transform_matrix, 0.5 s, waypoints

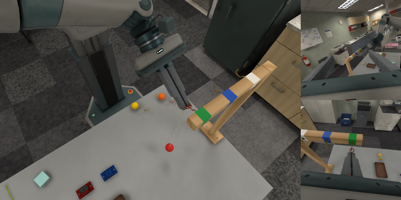R 639 -24 1308, 75 3 -66, -5 -99 -10, 3. L 423 439 1535, 61 -79 -7, -79 -60 -13, 128. Camera 763 -239 1729, -39 31 -87, 62 78 0
right matrix: 0.660 -0.045 0.750 0.639 -0.103 -0.994 0.031 -0.024 0.744 -0.097 -0.661 1.308; gripper: 0.003
left matrix: -0.058 -0.787 0.615 0.423 -0.133 -0.604 -0.786 0.439 0.989 -0.128 -0.069 1.535; gripper: 0.128

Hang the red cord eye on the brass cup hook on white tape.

right matrix: 0.912 -0.041 0.408 0.632 -0.110 -0.983 0.148 -0.023 0.395 -0.180 -0.901 1.323; gripper: 0.000
left matrix: -0.060 -0.786 0.615 0.423 -0.135 -0.604 -0.785 0.439 0.989 -0.130 -0.070 1.534
